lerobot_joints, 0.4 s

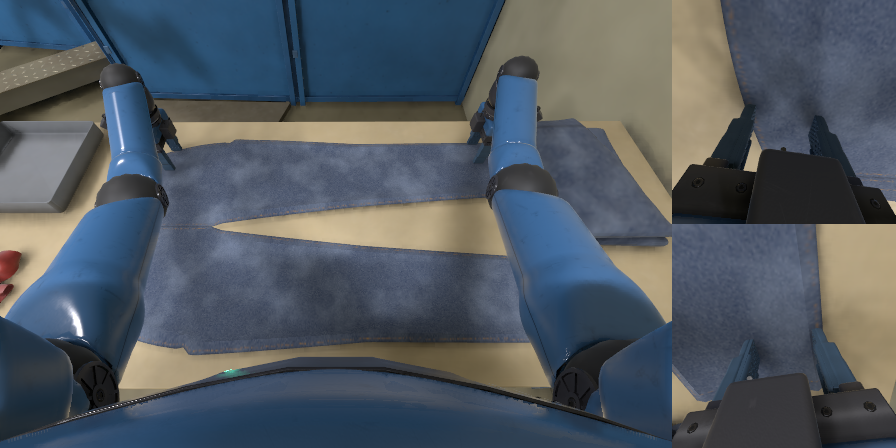R joints 16 57 40 0 -97 -106, 699 -388 825, 0 0 -100, 100 0 0, 59. L joints 21 55 43 0 -98 -112, 676 447 824, 0 0 -100, -100 0 0, 60. Torso joints 552. Base. Head 0 60. Camera 97 0 1461, 50 0 -87, 0 -100 0
{"right_j1.pos": 15.5, "right_j2.pos": 56.7, "right_j3.pos": 39.9, "right_j4.pos": -0.1, "right_j5.pos": -96.8, "right_j6.pos": -105.7, "right_grip.pos": 63, "left_j1.pos": 21.3, "left_j2.pos": 55.3, "left_j3.pos": 42.7, "left_j4.pos": 0.1, "left_j5.pos": -97.8, "left_j6.pos": -111.5, "left_grip.pos": 64, "t1.pos": 552.5, "forward.pos": 0.0, "left.pos": 0.0, "turn_left.pos": 0.0, "pan.pos": 0.0, "tilt.pos": 60.1}

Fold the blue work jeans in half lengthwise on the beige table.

{"right_j1.pos": 15.5, "right_j2.pos": 56.5, "right_j3.pos": 39.8, "right_j4.pos": 0.0, "right_j5.pos": -96.4, "right_j6.pos": -105.7, "right_grip.pos": 63, "left_j1.pos": 21.3, "left_j2.pos": 55.3, "left_j3.pos": 42.1, "left_j4.pos": 0.1, "left_j5.pos": -97.3, "left_j6.pos": -111.5, "left_grip.pos": 64, "t1.pos": 552.5, "forward.pos": -0.1, "left.pos": 0.1, "turn_left.pos": 0.0, "pan.pos": -0.1, "tilt.pos": 60.1}
